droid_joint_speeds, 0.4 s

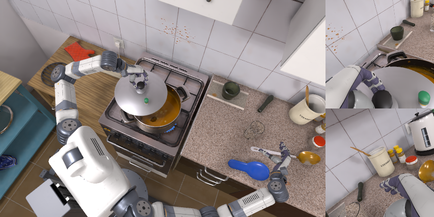R joints 50 43 -4 59 80 -56 26, 738 -456 340, 45 79 -42, 88 -48 5, 96, tips 15 -11 123, 21 104 125, 4 105 126, -13 105 121, -28 103 103. L joints 68 66 -38 122 86 -83 50, 481 227 400, -5 -34 -94, -99 15 0, 34, tips 16 -22 124, 22 -71 126, 6 -71 125, -10 -43 56, -22 -42 51. Torso joints 666. Base. Camera 116 -257 1326, 34 29 -89, 72 -69 5

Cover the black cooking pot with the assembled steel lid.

[0.00, 0.00, 0.00, -0.01, 0.00, 0.00, -0.01, 0.00, 0.000, 0.000, 0.000, 0.000, 0.000, 0.000, 0.000, 0.000, 0.000, 0.000, 0.000, 0.000, 0.000, 0.000, 0.000, 0.04, -0.09, -0.04, 0.00, -0.07, -0.03, 0.07, 0.80, -0.003, 0.002, 0.002, 0.002, -0.001, 0.000, 0.000, 0.000, 0.000, 0.000, 0.000, 0.000, 0.000, 0.000, 0.000, 0.000, 0.000, 0.000, 0.000]
